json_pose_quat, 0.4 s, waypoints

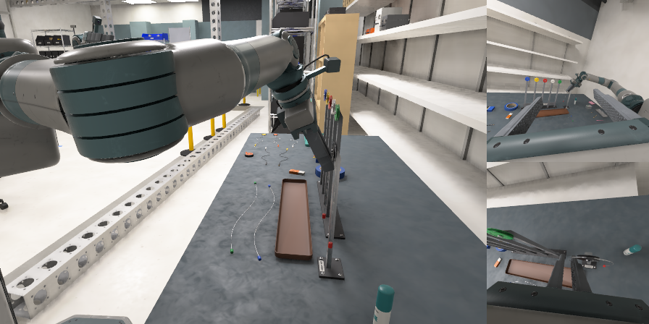R 536 -599 242, 50 -16 -85, -73 -61 -31, 16. L 416 98 488, 23 -97 -7, -90 -24 36, 128. Camera -19 -960 469, 62 71 -33, 75 -66 -1
{"right": {"position": [0.536, -0.599, 0.242], "rotation": [0.044, -0.857, 0.438, -0.266], "gripper": 0.016}, "left": {"position": [0.416, 0.098, 0.488], "rotation": [0.514, 0.648, -0.340, 0.447], "gripper": 0.128}}

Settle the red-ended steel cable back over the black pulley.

{"right": {"position": [0.516, -0.584, 0.261], "rotation": [0.045, -0.857, 0.439, -0.265], "gripper": 0.019}, "left": {"position": [0.416, 0.099, 0.488], "rotation": [0.514, 0.648, -0.340, 0.448]}}
